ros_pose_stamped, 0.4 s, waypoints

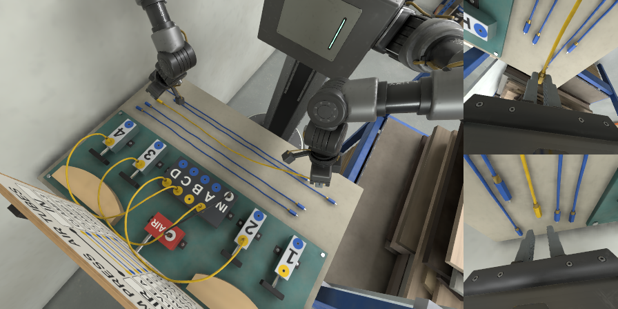R 482 -384 59, 4 -53 -85, 100 9 0, 24. L 466 276 157, -2 36 -93, -94 -32 -11, 12. Base. Camera 809 159 768, -37 -20 -91, -59 80 7
right_pose: {position: {x: 0.4818, y: -0.3837, z: 0.0589}, orientation: {x: 0.650, y: 0.708, z: -0.187, w: 0.202}}
right_gripper: {position: 0.0240}
left_pose: {position: {x: 0.4655, y: 0.2756, z: 0.1566}, orientation: {x: -0.805, y: 0.564, z: 0.113, w: 0.147}}
left_gripper: {position: 0.0117}
base: {forward: 0.0000, left: 0.0000, turn_left: 0.000}

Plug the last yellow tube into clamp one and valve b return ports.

right_pose: {position: {x: 0.4834, y: -0.3735, z: 0.0145}, orientation: {x: 0.657, y: 0.702, z: -0.188, w: 0.202}}
right_gripper: {position: 0.0210}
left_pose: {position: {x: 0.4659, y: 0.2752, z: 0.1568}, orientation: {x: -0.805, y: 0.564, z: 0.113, w: 0.147}}
left_gripper: {position: 0.0000}
base: {forward: -0.0001, left: 0.0000, turn_left: 0.000}
